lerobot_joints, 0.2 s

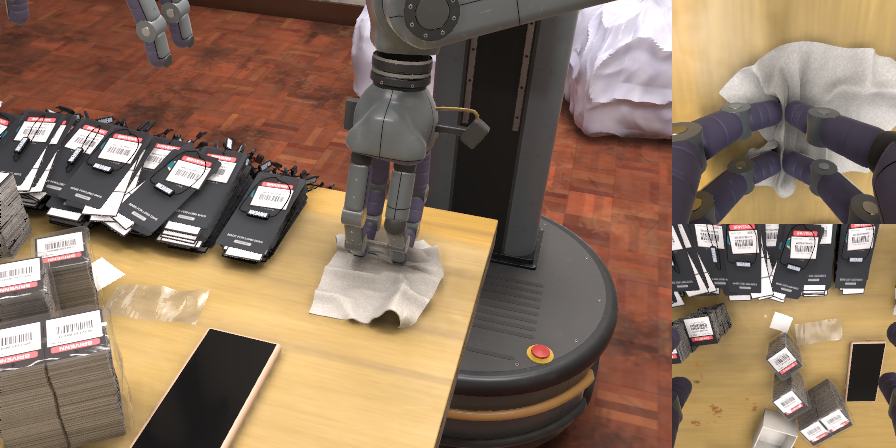R joints 109 51 -97 90 102 -98 -51, 693 -300 260, 0 0 -100, 0 100 0, 151, tips 22 -87 176, 22 87 176, -22 87 176, -22 -87 176. L joints 89 25 -101 88 -102 73 66, 613 -31 18, 22 0 -98, 98 -1 22, 0, tips 22 9 174, 22 -10 174, -22 -10 174, -22 8 174. Torso joints 527. Camera 1292 136 547, -77 -25 -58, -31 95 0
{"right_j1.pos": 108.6, "right_j2.pos": 50.8, "right_j3.pos": -96.8, "right_j4.pos": 89.7, "right_j5.pos": 101.7, "right_j6.pos": -97.7, "right_j7.pos": -51.0, "right_grip.pos": 100, "right_thumb_x.pos": 22.1, "right_thumb_y.pos": -87.4, "right_thumb_z.pos": 176.0, "right_index_x.pos": 22.1, "right_index_y.pos": 87.2, "right_index_z.pos": 176.1, "right_middle_x.pos": -22.1, "right_middle_y.pos": 87.2, "right_middle_z.pos": 176.1, "right_ring_x.pos": -22.1, "right_ring_y.pos": -87.2, "right_ring_z.pos": 176.1, "left_j1.pos": 88.9, "left_j2.pos": 25.1, "left_j3.pos": -101.0, "left_j4.pos": 88.5, "left_j5.pos": -102.4, "left_j6.pos": 72.9, "left_j7.pos": 66.0, "left_grip.pos": 0, "left_thumb_x.pos": 22.2, "left_thumb_y.pos": 8.9, "left_thumb_z.pos": 173.7, "left_index_x.pos": 22.1, "left_index_y.pos": -10.3, "left_index_z.pos": 173.5, "left_middle_x.pos": -22.1, "left_middle_y.pos": -9.8, "left_middle_z.pos": 174.2, "left_ring_x.pos": -22.1, "left_ring_y.pos": 8.3, "left_ring_z.pos": 174.2, "t1.pos": 527.4}

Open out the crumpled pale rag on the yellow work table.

{"right_j1.pos": 108.6, "right_j2.pos": 50.8, "right_j3.pos": -96.8, "right_j4.pos": 89.6, "right_j5.pos": 101.7, "right_j6.pos": -97.7, "right_j7.pos": -51.0, "right_grip.pos": 100, "right_thumb_x.pos": 22.1, "right_thumb_y.pos": -87.4, "right_thumb_z.pos": 176.0, "right_index_x.pos": 22.1, "right_index_y.pos": 87.2, "right_index_z.pos": 176.1, "right_middle_x.pos": -22.1, "right_middle_y.pos": 87.2, "right_middle_z.pos": 176.1, "right_ring_x.pos": -22.1, "right_ring_y.pos": -87.2, "right_ring_z.pos": 176.1, "left_j1.pos": 88.9, "left_j2.pos": 25.5, "left_j3.pos": -101.2, "left_j4.pos": 90.1, "left_j5.pos": -102.7, "left_j6.pos": 73.4, "left_j7.pos": 67.3, "left_grip.pos": 29, "left_thumb_x.pos": 22.3, "left_thumb_y.pos": 32.9, "left_thumb_z.pos": 175.5, "left_index_x.pos": 22.1, "left_index_y.pos": -32.3, "left_index_z.pos": 175.6, "left_middle_x.pos": -22.1, "left_middle_y.pos": -33.6, "left_middle_z.pos": 175.2, "left_ring_x.pos": -22.1, "left_ring_y.pos": 33.7, "left_ring_z.pos": 175.3, "t1.pos": 527.3}
